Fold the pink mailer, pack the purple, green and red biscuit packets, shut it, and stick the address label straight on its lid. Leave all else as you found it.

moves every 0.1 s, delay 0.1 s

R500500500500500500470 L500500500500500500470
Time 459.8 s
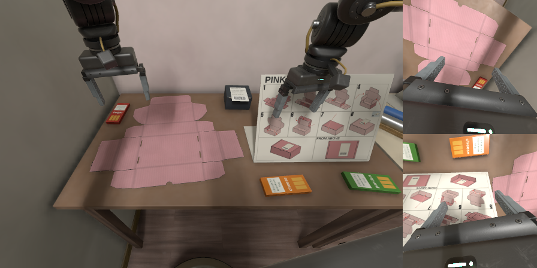C545 R569574347500600500402500479110e615495307 L448565350500600500402500479110e418492295

R495498501501491500500 L501500502501512500500e502495497
R487495503503478499500 L501500506503529500500
R480493505504465498500 L502499510505547500500
R475492507505458497500 L502499512506557500500e503491492
R473491508506455496500 L502499513507562501500
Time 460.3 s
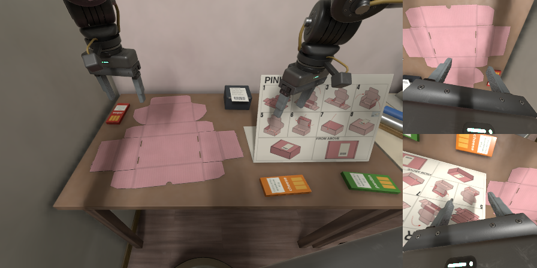C545 R563572349501600504415503447080e612493308 L449565353501600504403500524080e418490293

R473490508506453496500e478485501 L503499513508563503500
R474490507505453495500e477484500 L504499513508563504500
R473490507505453494500e476486500 L504498514508564505500e500498498
R473490507505454493500e476488501 L503499514509563506500e496502500
R472490508505453492500e477490502 L502499514510564508500e494503501
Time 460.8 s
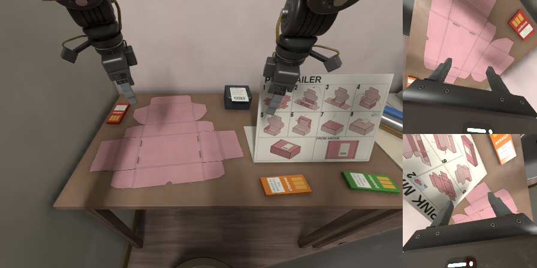C545 R550568352502599515480515403080e601486309 L451564359505599514477488596080e420486290

R473490508505453490500e479495506 L503499513510564509500e495503501
R473491507505454490500 L503498513511562510500e496503502
R474491507505454489500 L504499514511562511500e497502501
R473490508505454488500 L504499513512562513500e496502501
R474490507505456487500 L503499512512560513500e495504502
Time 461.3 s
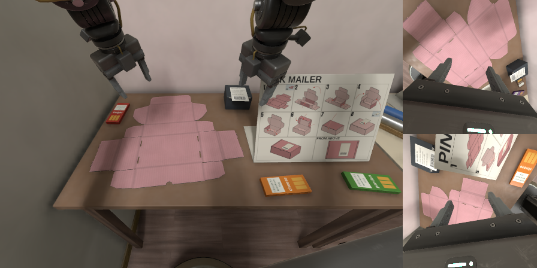C545 R536563356503597525559519421080e589482310 L452564366510597524576478561080e417488291

R475491506504459487500 L502499511512556513500e495503502
R479492506504465489500 L502499511510548512500e495504502
R483494505503471491500 L503499509509539510500e497502501
R490496503502482494500 L502499506506525507500e498501500
R496498501501492497500 L501499502503512503500e499499499
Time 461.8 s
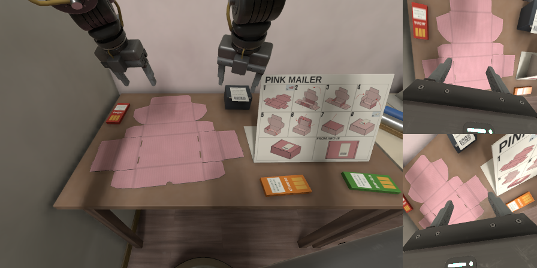C545 R525559359503594534596506473080e577477308 L454564372514594531597493478080e416489292

R499499500
hold
hold
R500499500 L500499500
R500495500e502496501 L500495500e500495500
R500487500e502488501 L500487500e500487500
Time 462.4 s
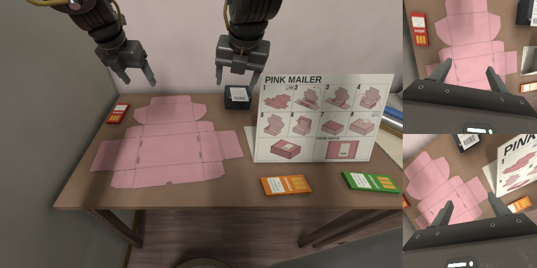C545 R525558359503594534597506475080e576477308 L454564372514594532597494475080e415489291

R500478500e502480500 L500478499e501480500
R500472499e501476498 L500473499e501476499
R500472499e501476498 L500472499e501476499
R500476499e501477499 L500476500e501477500
R500478500e501478500 L500478500e501478500
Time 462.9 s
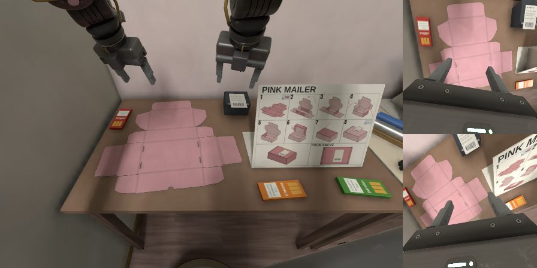C545 R525557359503594534597506475080e577477308 L454562372514594532597494475080e416490291

R500480501e501478500 L500480501e500479501
R500481500e500479501 L500480500e500479501
R500485500e500481503 L500485500e498481502
Re500489502
hold
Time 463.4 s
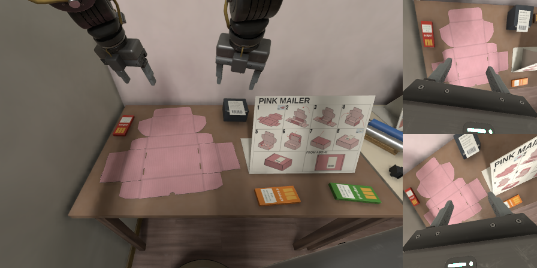C545 R525559360503594535597506475080e577477309 L454564372514594532597494475080e415489292

L500501500
hold
R500499499
hold
B500500498
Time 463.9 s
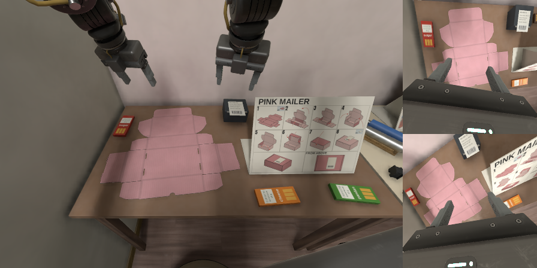C545 R525559359503594534597506475080e577477309 L454564372514594532597494475080e415489292

B499500491
B498500481
B498500472
L503499499 B497500464
R502500500 B497500456
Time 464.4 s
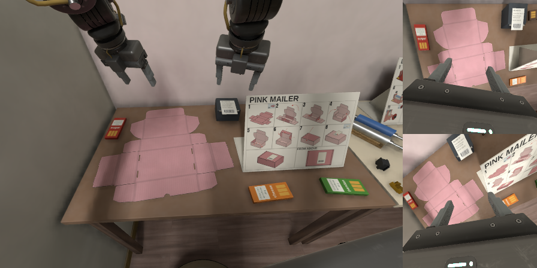C545 R525558359504594534597506475080e575477310 L454564372514594532597494475080e415489291

B496500447
R501500499 L501500500 B495500440
R502500499 B494500435
R502499499 B494500430
B494500425
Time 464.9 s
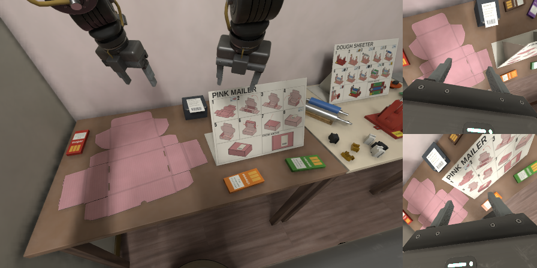C545 R525559359503594534597506475080e575477311 L454564372514594531597494475080e414489290

L500499500 B494501421
B494501419
B493501417
R501499499 B493501417
L501499499 B493501417
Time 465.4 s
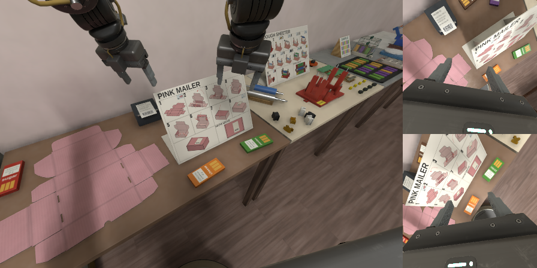C545 R525559359503594534597506475080e574477311 L454564372514594531597494475080e414489289

B494501418
B494501422
B494501426
B494501430
B495500435
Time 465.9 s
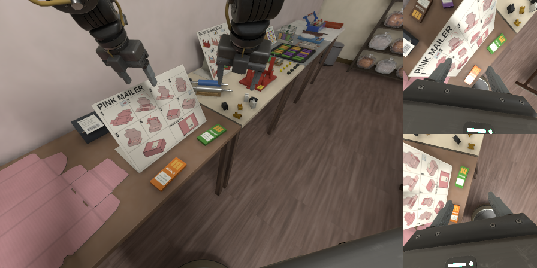C545 R525559359503594534597506475080e575477311 L455564372514594531597494475080e414489290

L499499499 B495500442
R499500500 B496500449
R498500500 B497500456
L498500499 B497500464
B498500473
